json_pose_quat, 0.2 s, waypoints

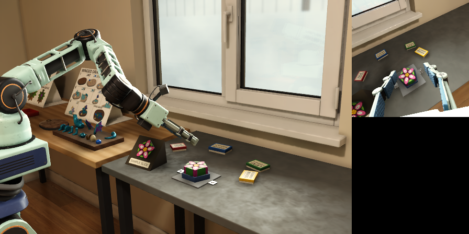R 437 -357 970, 71 -27 -65, -35 -94 2, 80. Base. Camera -398 -1093 1343, 71 66 -27, 67 -74 -4
{"arm": {"position": [0.437, -0.357, 0.970], "rotation": [0.081, 0.894, -0.156, 0.412], "gripper": 0.080}, "base": [0.000, 0.000, 0.000]}

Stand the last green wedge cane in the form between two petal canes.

{"done": true}
